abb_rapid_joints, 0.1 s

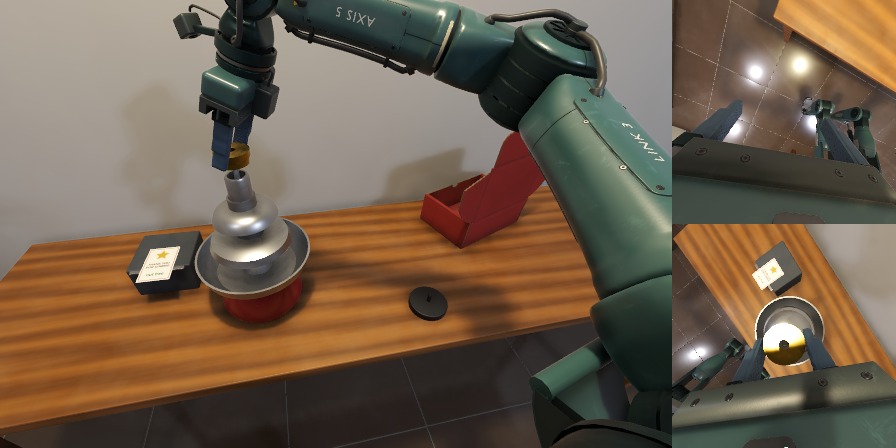R joints 108 27 -86 80 -77 83 1, 547 -62 320, 21 29 -93, 81 -58 0, 52. L joints 44 87 -18 106 95 -115 19, 342 471 269, 0 0 -100, 0 -100 0, 110. Torso joints 336. Base. Head -24 39. Camera 108 -35 515, 71 -32 -63, -41 -91 0
T_ROB_R: MoveAbsJ [107.6,26.7,-86.4,80.1,-76.7,82.8,0.9], vmax, fine, tool0;
T_ROB_R: g_MoveTo 51.9;
T_ROB_L: MoveAbsJ [43.7,87.1,-18.3,105.9,95.3,-115.1,18.6], vmax, fine, tool0;
T_ROB_L: g_MoveTo 110.0;
Set_torso [335.8];
Set_base [0.0,0.0,0.0];
Set_head [-24.1,38.9];

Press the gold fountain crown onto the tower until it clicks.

T_ROB_R: MoveAbsJ [106.4,27.3,-86.9,81.4,-77.7,81.5,1.3], vmax, fine, tool0;
T_ROB_R: g_MoveTo 42.1;
